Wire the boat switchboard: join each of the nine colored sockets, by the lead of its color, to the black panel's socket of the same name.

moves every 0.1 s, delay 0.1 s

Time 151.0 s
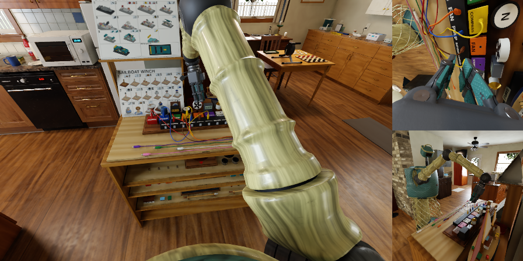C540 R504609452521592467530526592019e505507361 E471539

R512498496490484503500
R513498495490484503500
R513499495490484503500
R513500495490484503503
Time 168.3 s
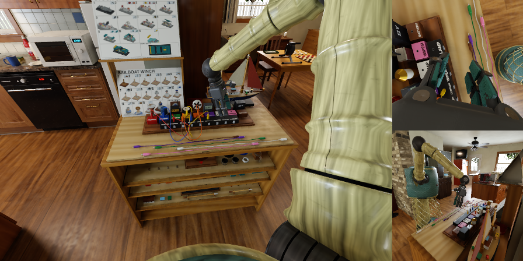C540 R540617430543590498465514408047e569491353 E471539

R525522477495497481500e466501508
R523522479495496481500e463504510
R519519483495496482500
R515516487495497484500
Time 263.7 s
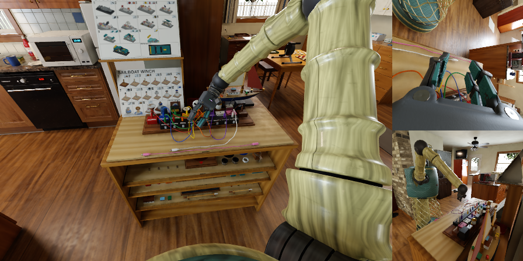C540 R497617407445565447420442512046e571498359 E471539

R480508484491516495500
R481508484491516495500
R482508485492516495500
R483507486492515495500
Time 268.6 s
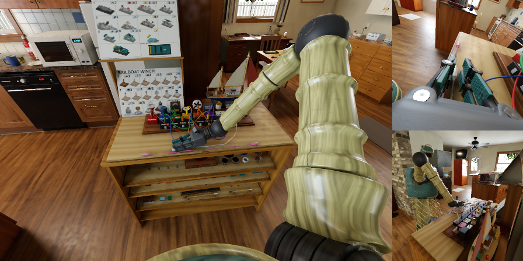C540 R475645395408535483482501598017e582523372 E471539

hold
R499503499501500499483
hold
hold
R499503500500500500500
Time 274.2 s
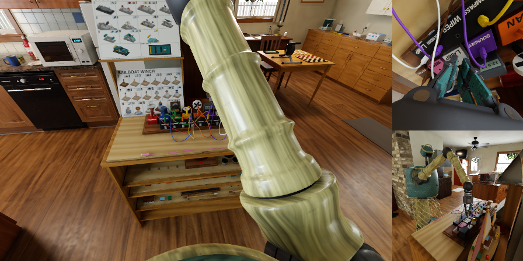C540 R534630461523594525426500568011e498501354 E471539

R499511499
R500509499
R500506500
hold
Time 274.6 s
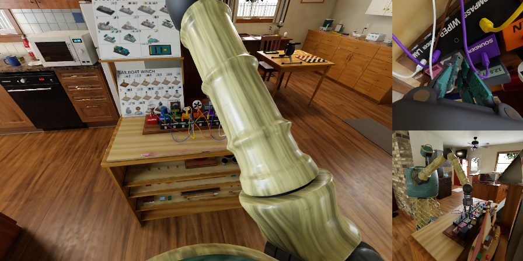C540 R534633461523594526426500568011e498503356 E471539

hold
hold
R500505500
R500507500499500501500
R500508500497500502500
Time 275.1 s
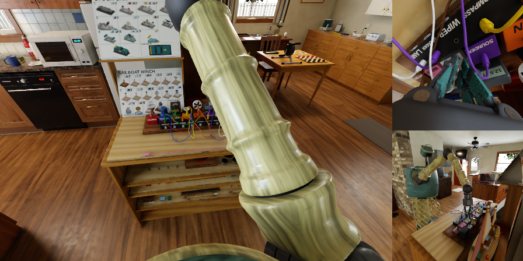C539 R534633461523594526426500568011e498504356 E471539

R500508500495500504500
R500508500494500506500
R501505500493500506500e519502509
Re512503507
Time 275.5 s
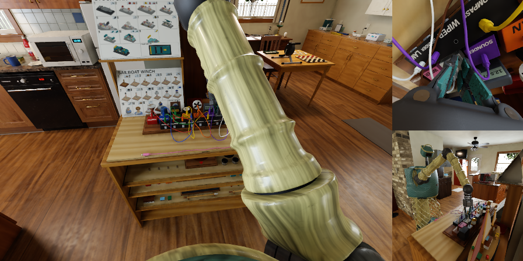C539 R534634462518596520426500568011e503503359 E471539

R500506500
hold
hold
R500502500
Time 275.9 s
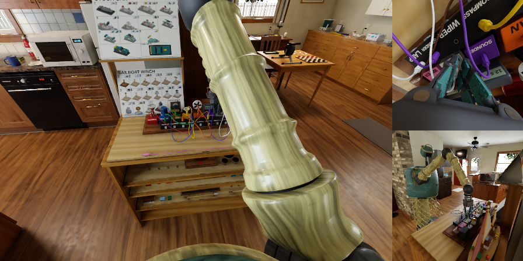C539 R534634462518597519426500568011e504504359 E471539

R500498500
hold
R500498499
hold
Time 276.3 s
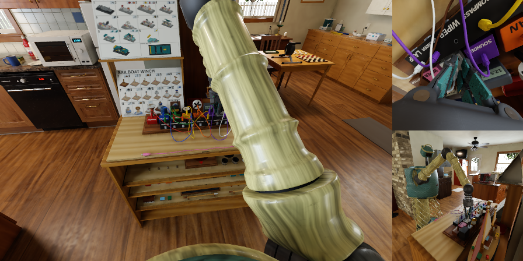C540 R534633461517597518426500568011e505503358 E471539

hold
R500499499500500500510
R500499499500500500508
hold
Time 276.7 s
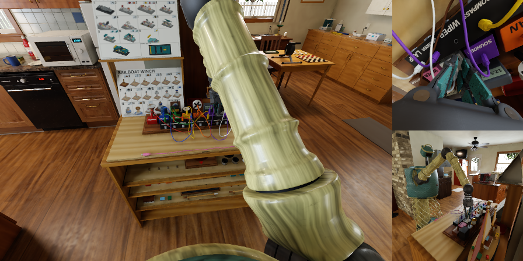C540 R534633461516597518426500568021e505503358 E471539

R499499499
R498491498
R496481496
R494468494
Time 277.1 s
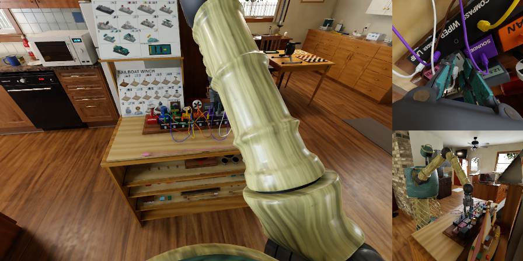C540 R533630460517597518426500568019e505500356 E471539

R491460491499500501500
R484464485496501506500
R477473478493503511500
R470484472492503514500
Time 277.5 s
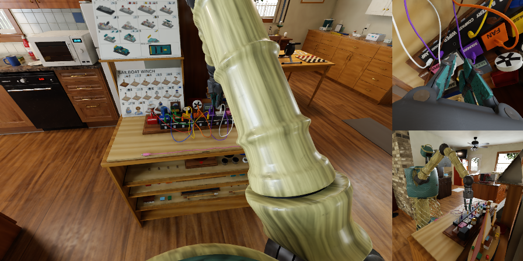C540 R528616456511598514427498568019e506493350 E471539

R464491468491503514500
R460495465492503513500
R458498463492503512507
R458500464493502512500
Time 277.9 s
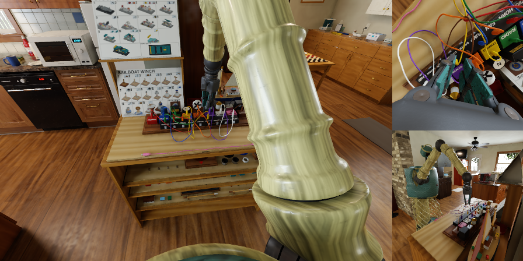C540 R511612440491600502432492573020e513483343 E471539

R459502464493502511510e507490490
R460504464493502511500e505492491
R459505465494502510505e507493493
R458505464494502510500e509493495
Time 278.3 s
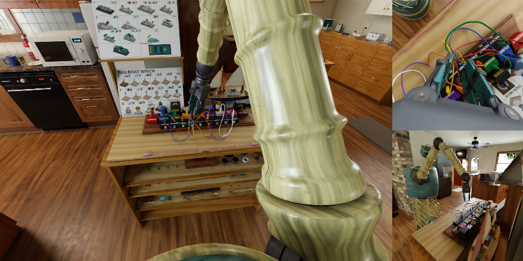C540 R493614425476597494436489576035e515478338 E471539

R459506464494502510505
R460507465494502510500
R459508465494502510504
R459509466494503510500
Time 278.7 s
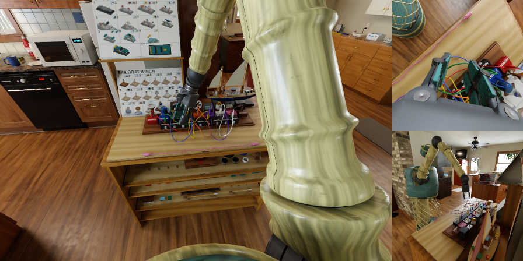C540 R476617410463592487440486579045e519477337 E471539

R459509465493503510503
R460510466493502511500
R460512466493502511500e515508515
R460514467493503512500e518513520
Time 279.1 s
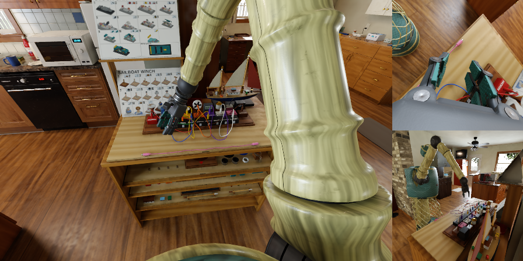C540 R459621396449584481445485582048e524478341 E471539

R460515468493503513500e523518526
R465516472492503513500
R469517476492503513500
R477516484494502511500
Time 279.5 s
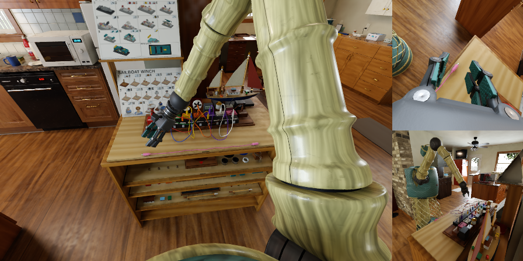C540 R443628384434571475451485586048e533488353 E471539

R485514490496502508500
R492508495
hold
R499500499
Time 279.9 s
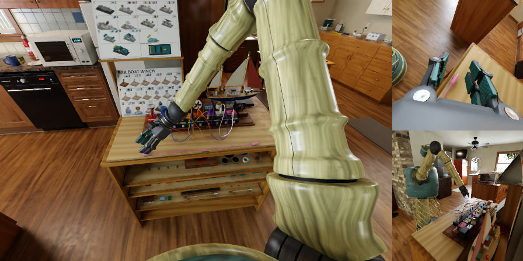C540 R439632381429566474454485587048e538494359 E471539

hold
hold
hold
hold
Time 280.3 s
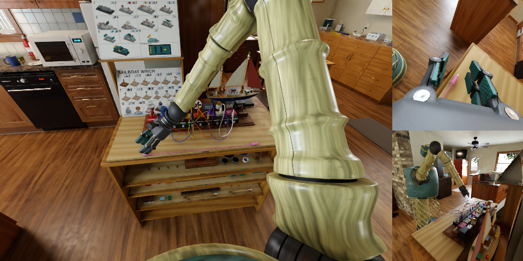C540 R439632381429565474454485587048e538495359 E471539

hold
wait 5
R500502501498502502484
R501505503496504504469
R502508505494507507500
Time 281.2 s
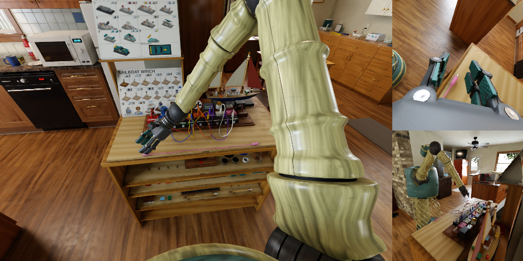C540 R439633382427563474457486589029e541498362 E471539

R502510505493509509500
R502512505492511510500
R503512507491512510500
R503512507491512510500
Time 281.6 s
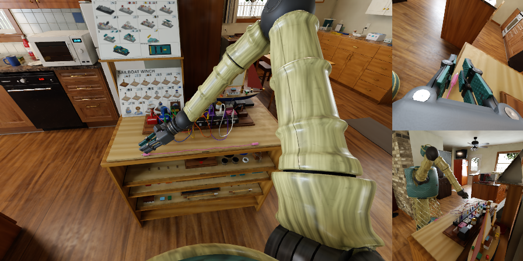C540 R440638384415549480472492596017e558514372 E471539

R502512506492511510500
R502511504493509508500e528538513
R501511503495506506500
R499511501497504504500
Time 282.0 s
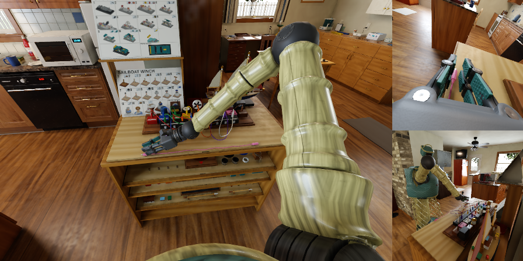C540 R440643386408537487486500599017e570530378 E471539

R498513500
R499508500
hold
hold
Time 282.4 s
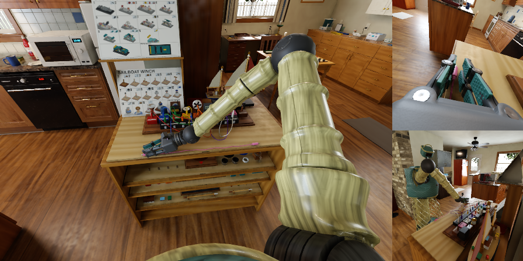C540 R440646386407536488487500599017e571534379 E471539

R499501499500500500483
hold
hold
hold
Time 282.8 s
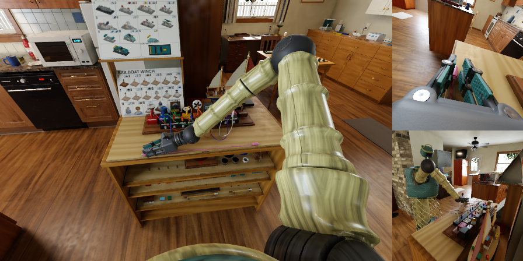C540 R440646386407535488488500599017e572535380 E471539

hold
hold
hold
hold
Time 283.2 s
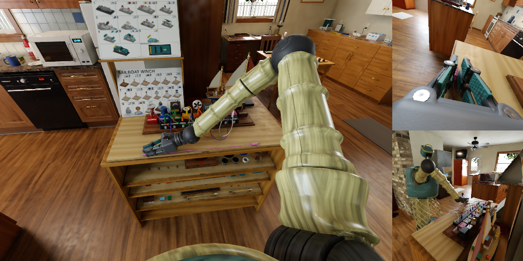C540 R440646386407535488488500599011e572535380 E471539

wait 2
R501494498499500498500
R503487497498501496500
R507484497497504492500
R511486499496506488500
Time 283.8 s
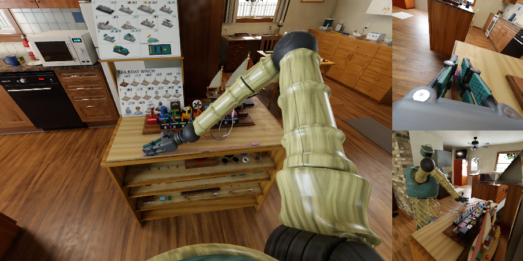C540 R441643386409539489489503599011e573528376 E471539

R516486504495507485500
R520484509494507484500
R524481514494507483500
R528480519495507483500
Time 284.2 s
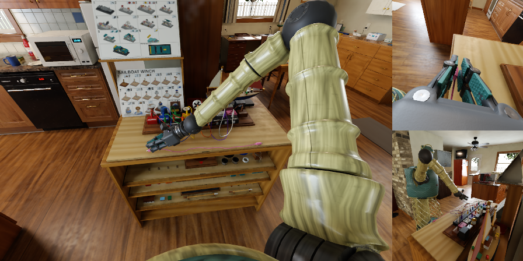C540 R449637388418556494501512599011e564505365 E471539

R531478524495508483500e453440457
R534478526494508483500e461452460
R537478529494508483500e463461464
R538478531494507483500e452467465
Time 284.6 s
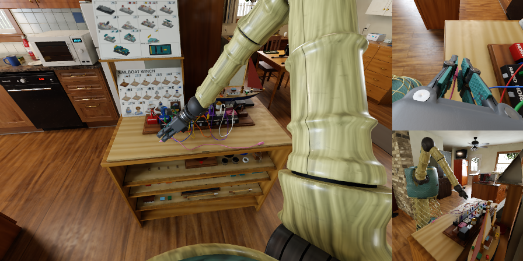C540 R462628397431572497514517597011e552487353 E471539

R537479532495507484500e441474467
R536479533495507484500e439483472
R537480533495507484500
R539482533495507484500
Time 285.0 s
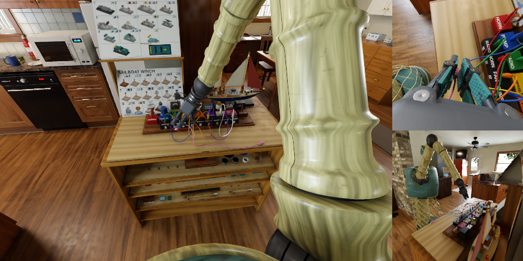C540 R478619411448586497529520593011e531476340 E471539

R539483534495507484500
R538483535494507484500
R537485534494507484500
R538487535494507484500
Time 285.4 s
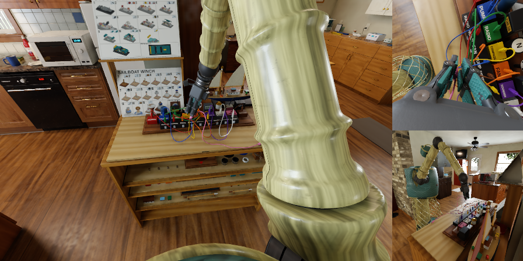C540 R497610427471595494545520587011e510480338 E471539

R537489534494508483500
R536491532495508483500
R532494529495507483500
R529498526494507483500
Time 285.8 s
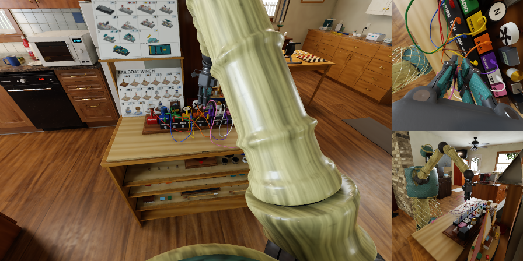C540 R512605441493599488559514580011e499491345 E471539

R526503524494508483500
R522508521494508483500
R517514515495507484500
R512519511495506486500
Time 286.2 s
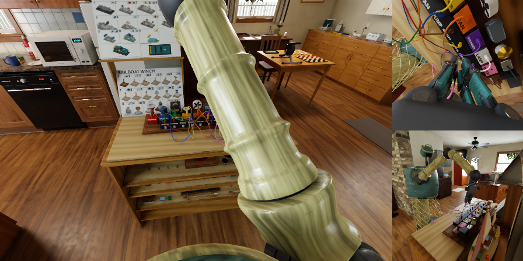C540 R523607451514597478570506571011e492507355 E471539

R507522506497504491500
R504521503499501495500
R502513500500500498500
hold
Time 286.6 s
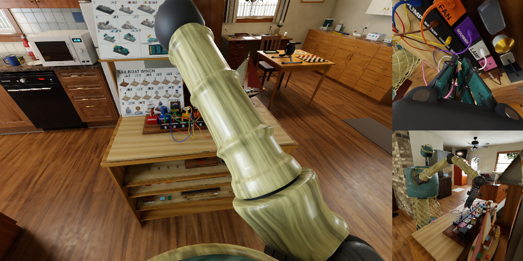C540 R526615453524594474574500568011e489515359 E471539

hold
hold
hold
hold
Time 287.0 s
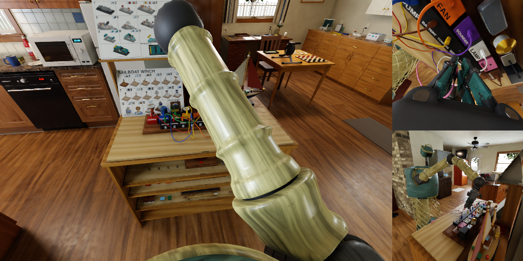C540 R526616453524593474574500568011e489516360 E471539

hold
hold
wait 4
R499507501
R499515502
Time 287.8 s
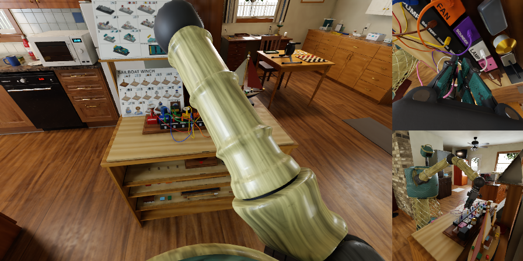C540 R526616453524594474574500568011e489516360 E471539

R499523503
R498526503501500501500
R499524501
R499518500501500500500
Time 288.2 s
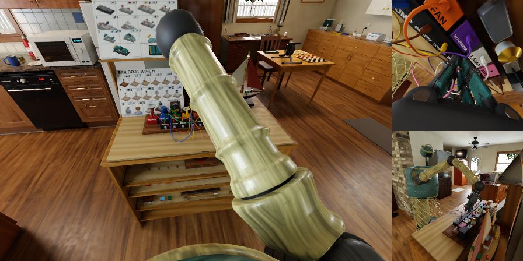C540 R525626454523594474574500567011e489521363 E471539

R499513499
R499510500
R500509500
R500508500
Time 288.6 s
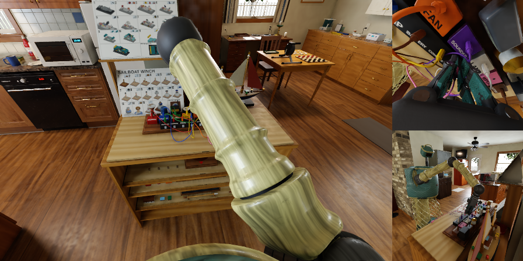C540 R525632455524594475574499567011e489524364 E471539

hold
hold
R500504499
hold
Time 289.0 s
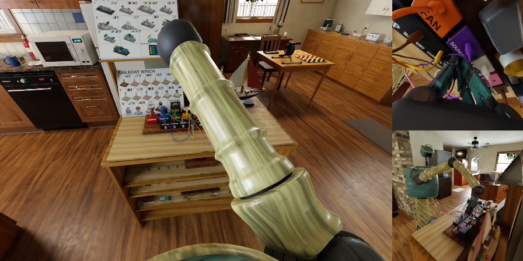C540 R525633455524594475574499567011e489525365 E471539

R500505499
R499506499
hold
hold
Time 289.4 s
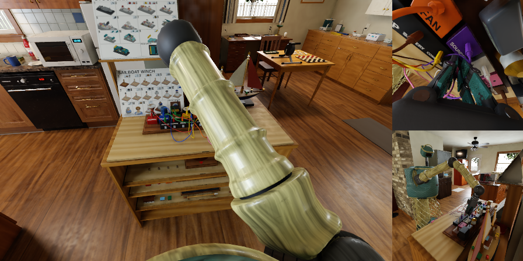C540 R525633455524594475574499568011e488525365 E471539

R500506499
R500507499
R500508499502500502500
R500508499504500504500
R500507500505500506500
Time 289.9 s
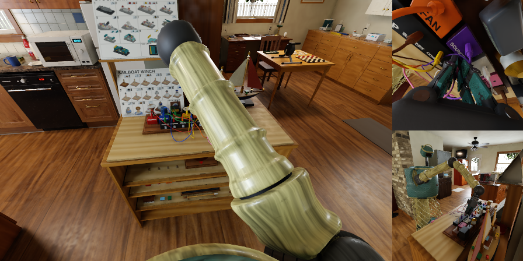C540 R525634455524594476574499568011e488525365 E471539

R499505500505500506500
R499505500504500504500
hold
R499506500
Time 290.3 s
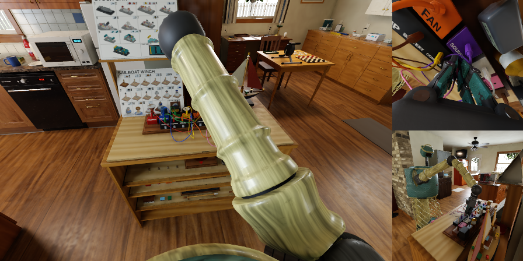C539 R525634455518597482574499568011e490520364 E471539

hold
R499505500
R499502500
R499498500
hold
R499497500
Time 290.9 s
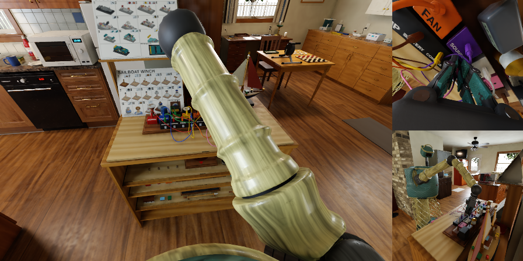C540 R525634454517597482574499568011e490519363 E471539

hold
hold
R499498500500500500510
R499499500500500500508
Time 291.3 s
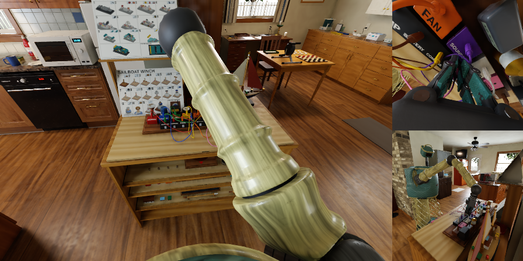C540 R525634454517597482574499568011e491519362 E471539

hold
R500499500
R498491502
R496479504
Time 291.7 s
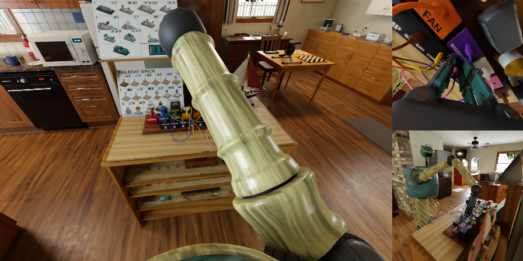C540 R525632455517597482574499568019e491519362 E471539

R494466505
R493458507500499501500
R494457506496494502500
R497463503492488503500
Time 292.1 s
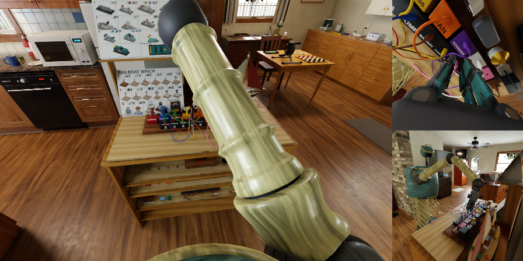C540 R523616458517597481571502570019e493513360 E471539

R500475500491484504500
R503483498491484504500
R504488496490484504500
R504489495490484504500
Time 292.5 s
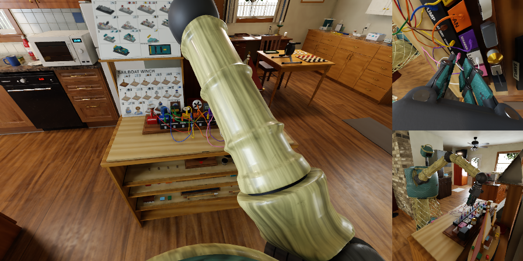C540 R523607457517594472552516584019e499511362 E471539

R505491495490484504500
R506491494491484504500
R507492493491484504500
R508494492490484504500
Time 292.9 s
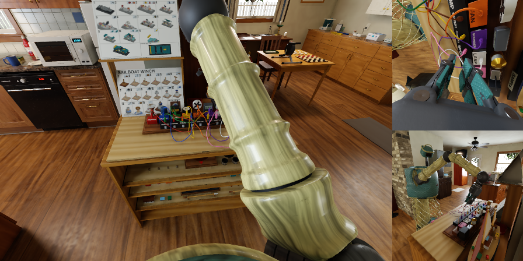C540 R526604455519591463530531590019e504510363 E471539

R509496491490485503500
R510496491491485503500
R510497490491484504500
R511498489491484504503
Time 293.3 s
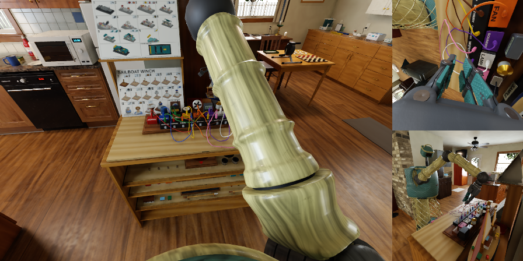C540 R530602451524586456506544589019e508509364 E471539

R512499489490484504500
R512500489490484504504
R512501488491485503500
R513502487491484503500
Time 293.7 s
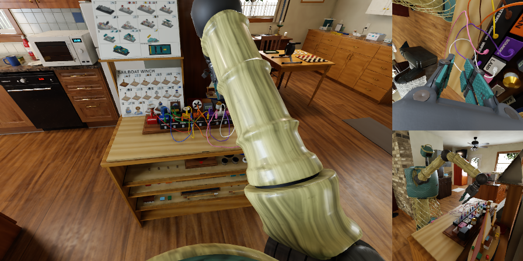C540 R536602446530581450483556581024e511508364 E471539

R513502487491484504500
R514503487491484504505
R515504487491484503500
R515505487490485503500
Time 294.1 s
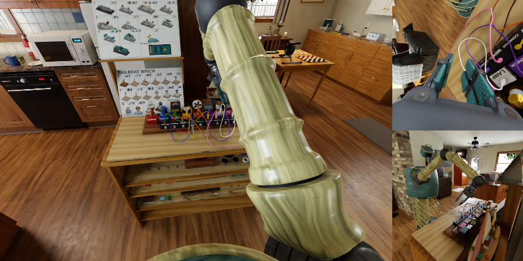C540 R541604441537577448464564568029e513506363 E471539

R514505486490485504500
R515505486491484504505
R516505485491484503500
R515506485491484503500
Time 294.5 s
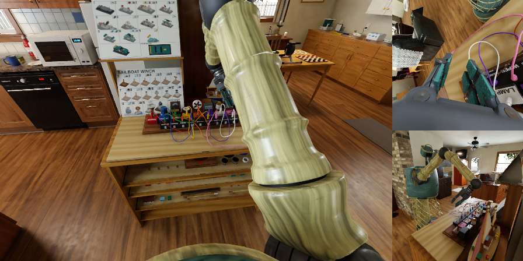C540 R548606435546572447446570548034e515504362 E471539

R515507486491484504503
R515508487491484504505
R516508486491484504500
R516508485491485504503
